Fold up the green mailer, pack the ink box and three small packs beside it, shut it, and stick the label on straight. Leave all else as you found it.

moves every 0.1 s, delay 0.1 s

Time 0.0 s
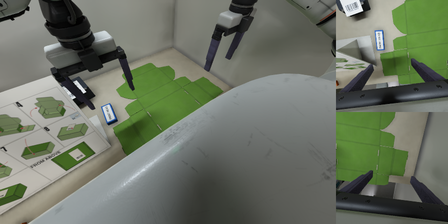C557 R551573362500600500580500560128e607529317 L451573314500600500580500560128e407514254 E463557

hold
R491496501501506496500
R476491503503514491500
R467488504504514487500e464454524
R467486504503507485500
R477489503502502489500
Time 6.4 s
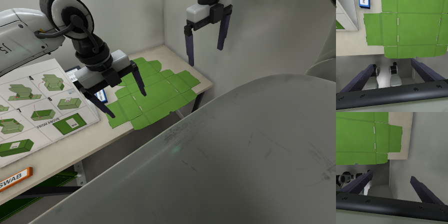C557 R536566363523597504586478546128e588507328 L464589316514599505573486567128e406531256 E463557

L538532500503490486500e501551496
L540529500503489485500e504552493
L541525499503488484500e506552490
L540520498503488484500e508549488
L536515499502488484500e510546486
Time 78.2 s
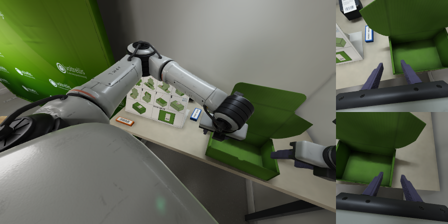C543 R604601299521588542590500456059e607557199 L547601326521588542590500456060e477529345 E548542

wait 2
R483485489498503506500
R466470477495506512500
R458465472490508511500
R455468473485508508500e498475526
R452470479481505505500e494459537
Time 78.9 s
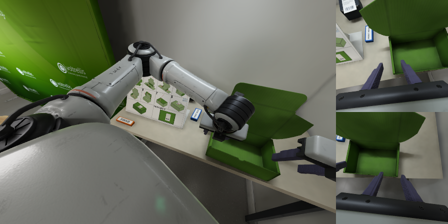C543 R589590289512594531585507448059e607550204 L547601326521588542590500456060e477529345 E548542

R454473486481502504500e491447538 Le500500500
R472482492488501502500e492462523
R491494496495500501500e496487509
R499500499e499497502
R500500501500500501500e500499500
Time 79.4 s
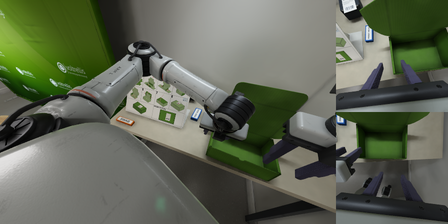C543 R575581284509599510583498444059e605535215 L547601326521588542590500456060e477529345 E548542

hold
R500499500 L500499500
R500494500e500495500 L500494500e500493500
R500487500e500487500 L500487500e500485500
R500483500e500482500 L500483500e500481500
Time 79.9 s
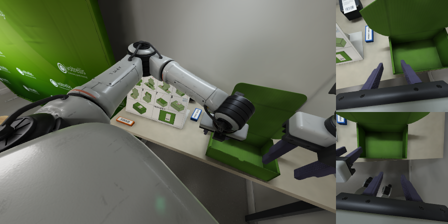C543 R574580284508599510583499444059e605535215 L547601326521588542590500456060e477528345 E548542

R500484500e500483500 L500484499e500483500
R500489500e500488500 L500489500e500489500
L500496500
hold
hold
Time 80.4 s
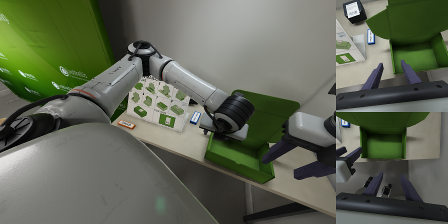C543 R574581284508599510583499444059e605535214 L547601326521588542590500456060e477528345 E548542

R500499500
hold
B500500501
B500500506
B500500513
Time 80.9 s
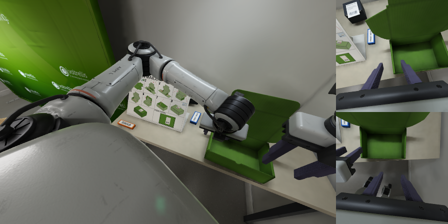C543 R574580284508599510583499444059e605535215 L547601326521588542590500456060e476528345 E548542

B500500520
L499500501 B500500527
B500500534
B500500541
B500500547
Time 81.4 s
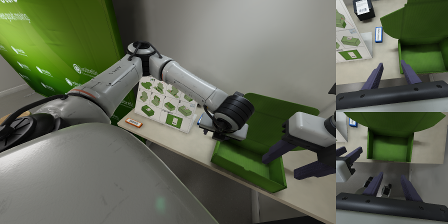C543 R574580284508599510583499444059e605535217 L547601326521588542590500456060e474528345 E548542

R499500501 B500500552
L499500500 B500500558
B500500563
B500500567
B500500571
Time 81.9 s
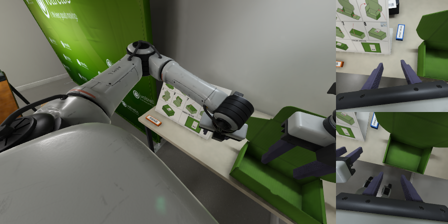C543 R574580284508599510583499444059e604535215 L547601326521588542590500456060e476528345 E548542

B500500575
B500500578
B500500580
B500500581
B500500582
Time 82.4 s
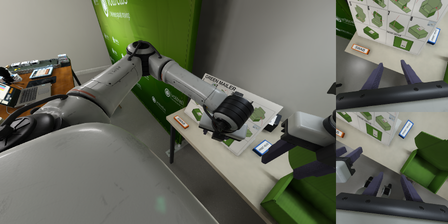C543 R574580284508599510583499444059e604535215 L547601326521588542590500456060e476528345 E548542

B500500583
B500500583
B500500582
B500500581
B500500578
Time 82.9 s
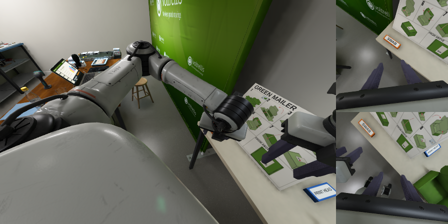C543 R574580284508599510583499444059e604535215 L547601326521588542590500456060e476528345 E548542

B500500575
B500500572
B500500569
B500500565
B500500559
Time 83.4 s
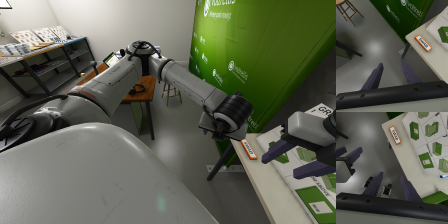C543 R574580284508599510583499444059e604535215 L547601326521588542590500456060e476528345 E548542

B500500554
B500500548
B500500542
B500500536
L501500500 B500500529
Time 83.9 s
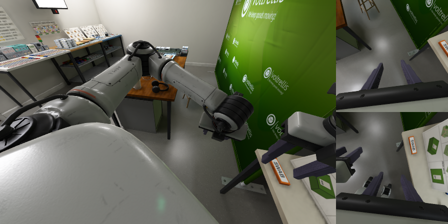C543 R574580284508599510583499444059e605535215 L547601326521588542590500456060e476528345 E548542

R501500499 B500500522
B500500515
L501500499 B500500508
B502500502
B509500500
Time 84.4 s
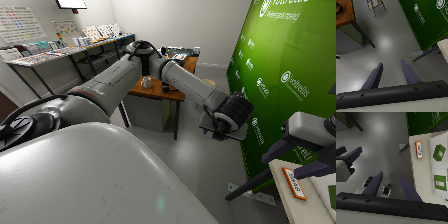C543 R574580284508599510583499444059e605535214 L547601326521588542590500456060e477528345 E548542

B519500500
B529500500
B538500500
B546500500
B553500500
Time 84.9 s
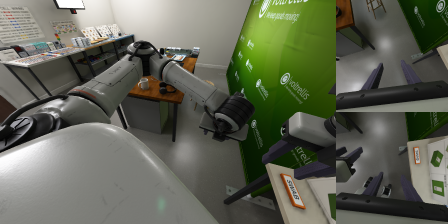C543 R575580284508599510583499444059e605535215 L548601326521588542590500456060e477528345 E548542

B559500501
B563500501
B566500500
B567500500
B567500500
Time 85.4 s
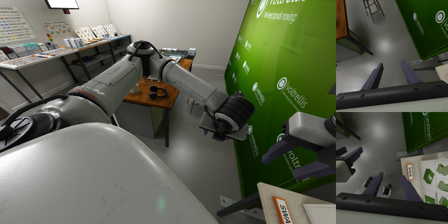C543 R574580284508599510583499444059e607535217 L548601326521588542590500456060e480528348 E548542

B566500500
B563500500
B558500500
B552500500
B545500500
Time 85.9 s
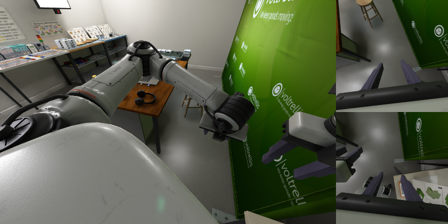C543 R574581284508599510583499444059e604535214 L547601326521588542590500456060e477528345 E548542

B537500501
B528500501
B519500500
B509500499
B502500495
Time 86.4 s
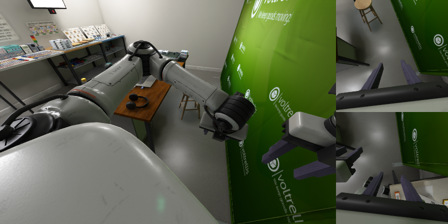C543 R574581284508599510583499444059e604535214 L547601326521588542590500456060e477528345 E548542

B499500484
B500500470
R502500499 B500500456
L502500499 B501500445
B501500437
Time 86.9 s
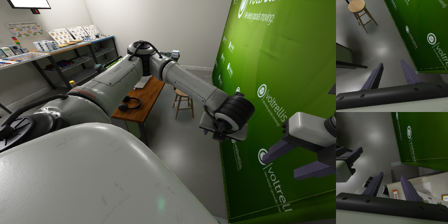C543 R575580284508599510583499444059e605535211 L548601326521588542590500456060e480528345 E548542

R500500499 B500500431
B500500428
B500500429
B500500432
B500500438
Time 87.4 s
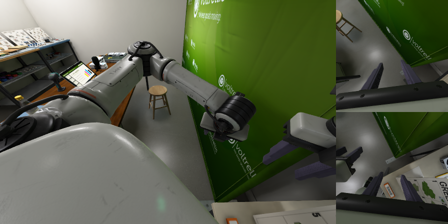C543 R575580284508599510583499444059e605535214 L548601326521588542590500456060e477528345 E548542

B500500448
B500500460
R499500501 L499500501 B500500472
B500500486
R499500501 L499500501
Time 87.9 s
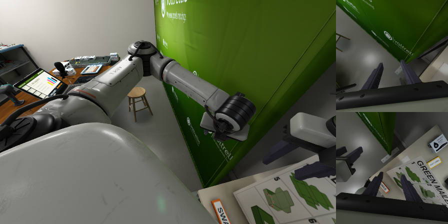C543 R575580284508599510583499444059e605535214 L548601326521588542590500456060e477528345 E548542

hold
hold
hold
R497484499495508491517e488468518
R496469496490518483500e475439530
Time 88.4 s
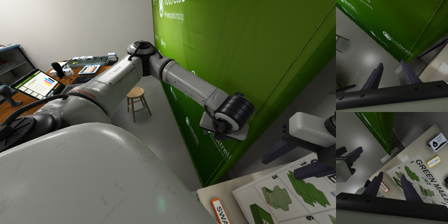C543 R574580284508599510583499444059e605535214 L548601326521588542590500456060e477528345 E548542

R511467485489524488500e481441510
R531474472491528500500e496456482
R544479468494526509500e504465466
R546482472497521512500e504471463
R546487479499516513500e506486469
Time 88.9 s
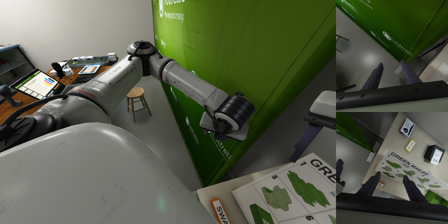C543 R585566274517598486552479417076e599508213 L547601326521588542590500456060e477528345 E548542

R549493484500513513500e509503479
R552507488501509511500e511515487
R551520492502507508500e511521493
R547530495503506504500e510522494
R543538496504505501500e509521494
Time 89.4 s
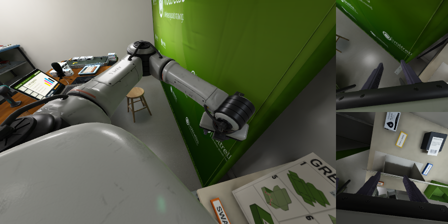C543 R612566266491598485535489407076e604510203 L547601326521588542590500456060e477528345 E548542

R539544497504504498500
R536548497503505496500
R533550497503506496500
R531551497504506496500
R530551496504507495500
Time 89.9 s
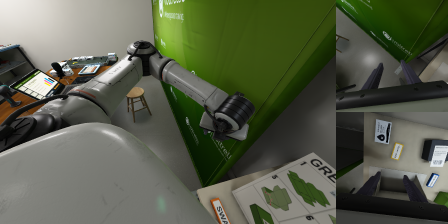C543 R634592263491599493524496403076e609526200 L548601326521588542590500456060e477528345 E548542

R529551496503507494500
R528552496503507494500
R526549496503506495500
R516530497502504496500
R505510500
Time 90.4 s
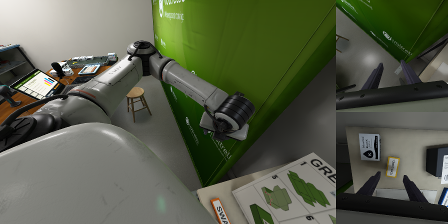C543 R649619261499600499511499401076e610539199 L547601326521588542590500456060e477528345 E548542

R500500501501500499500
hold
R500503500
R499517501
R498532501e498512506
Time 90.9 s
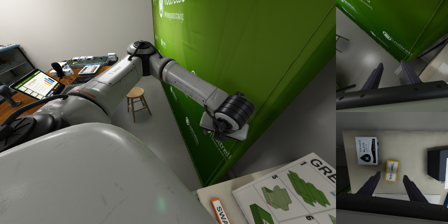C543 R650621261500600500511500401076e610540199 L548601326521588542590500456060e477528345 E548542

R499536500
R500532500
R500526500
R500520500
R500511501
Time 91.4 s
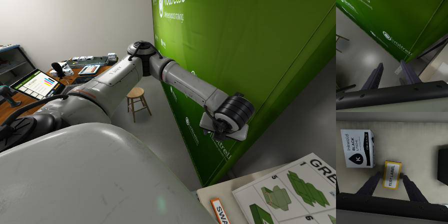C543 R649639261500600500511500401076e608548203 L547601326521588542590500456060e477528345 E548542

hold
R500499500
hold
hold
R500500500500500500466
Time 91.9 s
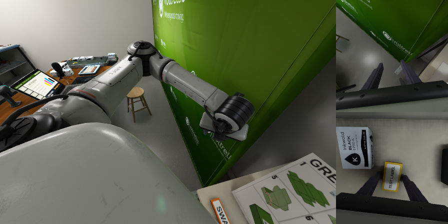C543 R649640261500600500511500401076e608549203 L548601326521588542590500456060e477528345 E548542

hold
hold
hold
hold
hold
R500497500
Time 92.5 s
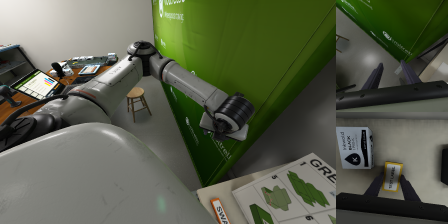C543 R649640261500600500511500401054e608549203 L548601326521588542590500456060e477528345 E548542

R500481500
R500463501501501501500
R495454505504504505500
R488453510507507510500e503480491
R482450515513512517500e503483486
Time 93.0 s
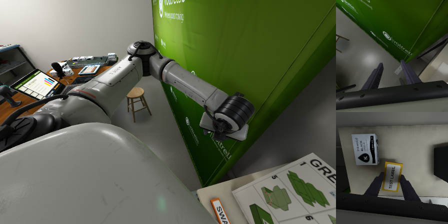C543 R648624263495600505507505400054e610543199 L548601326521588542590500456060e477528345 E548542

R478445518517516522500
R479440515518517522500
R481438510517515520500
R483437503516512518500
R485438496514510516500e500489468
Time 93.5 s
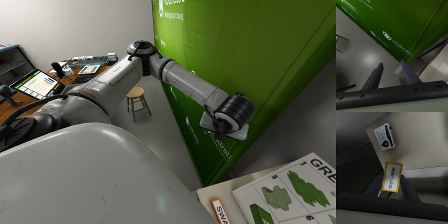C543 R637592270467586539473531409054e611536187 L548601326521588542590500456060e477528345 E548542

R483440490511508514500
R478442485508506513500
R471449480506503512500
R463457475504500510500
R455471471501498509500
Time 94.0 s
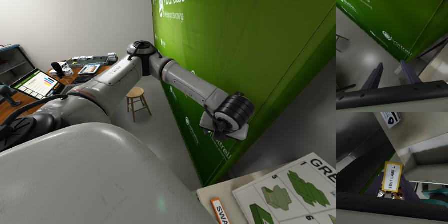C543 R625562262454569557454536419054e610531168 L548601326521588542590500456060e477528345 E548542

R450484468499496508500e489500464
R448497466497494507500e487502465
R448507464496493506500e485504466
R452516462496492504500
R456522459495492501500
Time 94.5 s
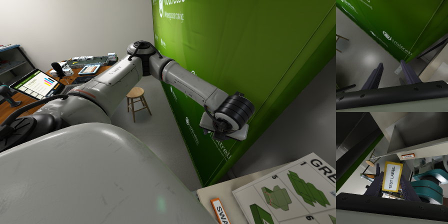C543 R595558241441565549458527413054e601533144 L547601326521588542590500456060e477528345 E548542

R462527455494492499500
R468530453494492498500
R474532450494492496500
R479533448494492494500
R485533445494492492500
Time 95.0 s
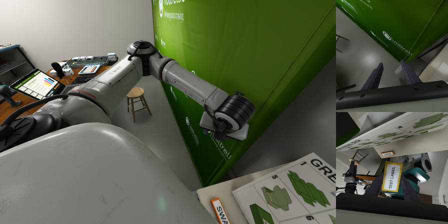C543 R579574215440573534472521406054e586537125 L548601326521588542590500456060e477528345 E548542

R491532444494492491500
R498531443494492490500
R503531442494492488500e460505478
R507530441494492487500e459505480
R510528441495492487500e458503483
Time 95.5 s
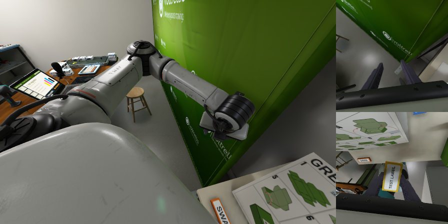C543 R577589187451585521487517402054e569538113 L547601326521588542590500456060e477528345 E548542

R513527441495493487500e457494485
R516526441495493486500e457491488
R519523441495493485500e458494491
R521522441495493484500e460500494
R524522441495493484500e463502496
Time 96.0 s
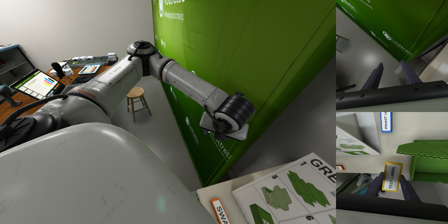C543 R585603156472596509503511401054e545537106 L548601326521588542590500456060e477528345 E548542

R526521442495493484500e466503499 Le500499500
R526519442495493484500e469505501
R525517445495493485500e473507502 Le500500500
R516511465497496490500
R506504487
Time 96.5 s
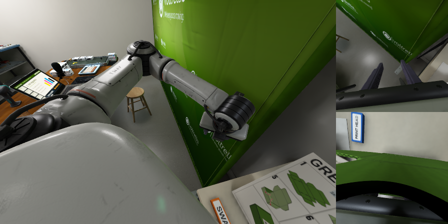C543 R598613127498600501516502401054e528540105 L548601326521588542590500456060e477528345 E548542

hold
hold
R502518501
R504536502
R504539501e509510500
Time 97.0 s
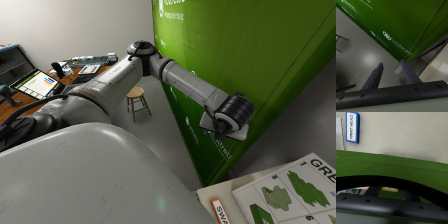C543 R599619126500600500517500401054e527541105 L548601326521588542590500456060e477528345 E548542

R503535501e506510500
R502530500e507510501
R502526501e506506500
R502521500e508497499
R501515500499499500500e510492499
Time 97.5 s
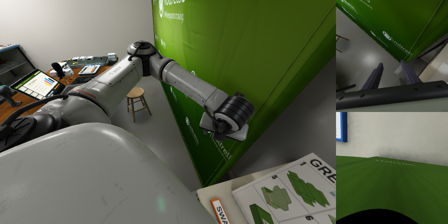C543 R600636126500600500517500401054e531545105 L547601326521588542590500456060e477528345 E548542

R500508500e505493499
Re502498500
hold
hold
R500501500500500500510
R500501500500500500507
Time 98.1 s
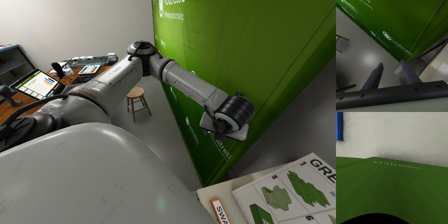C543 R600639126500600500518500402054e534544105 L548601326521588542590500456060e477528345 E548542

hold
hold
R500498500
R500488500
R500475500
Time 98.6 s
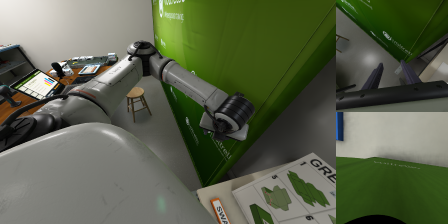C543 R600638126500600500518500402061e534543105 L547601326521588542590500456060e477528345 E548542

R500463500
R500455500e490490500 Le500501500
R500450500e491491500
R499452500e493490500 Le500500500
R499470500
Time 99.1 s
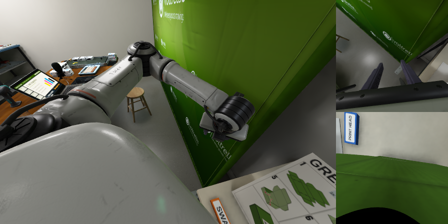C543 R600614126501600500518499402061e528537105 L548601326521588542590500456060e477529345 E548542

R500490500
hold
hold
B500500499
B500500490
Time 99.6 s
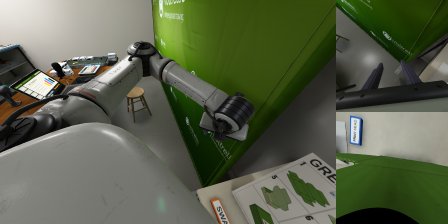C543 R600611126500600500518500402061e529536105 L548601326521588542590500456060e477529345 E548542

B500500473
R499500499 L501500499 B500500456
B500500444
R499500499501501500500 B500500441
B500500445
